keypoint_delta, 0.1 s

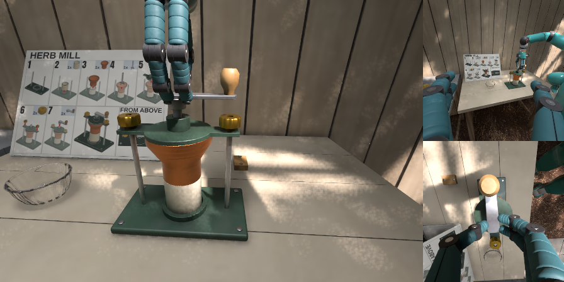R -41 31 246, 0 100 -1, -9 -1 -100, 16, tips 0 -17 144, 12 15 146, -12 17 146. L -456 -143 -161, 35 10 93, 94 0 -35, 126, tips 0 75 145, 12 -74 147, -12 -74 147. Base. Head -26 23. Camera 233, 0 39 92, 100 0 0

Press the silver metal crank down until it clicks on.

R499490500499500485501501515t500533481i500474487m500472487 L500500500 E501500
